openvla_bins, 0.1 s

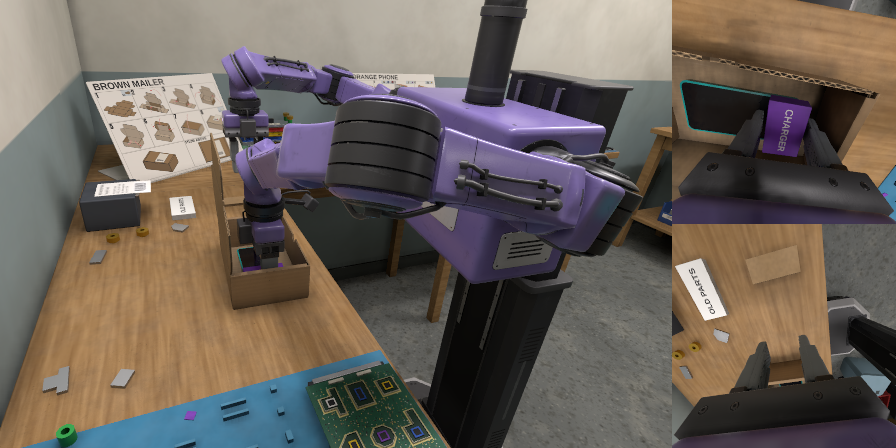R -207 -136 932, -6 89 45, 94 -10 33, 42. L -131 94 744, -6 89 45, 34 44 -83, 56. Base. Camera 455, 6 -89 -45

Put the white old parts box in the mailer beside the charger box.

119 131 131 128 128 128 113 129 113 120 128 128 128 152 128 128 128
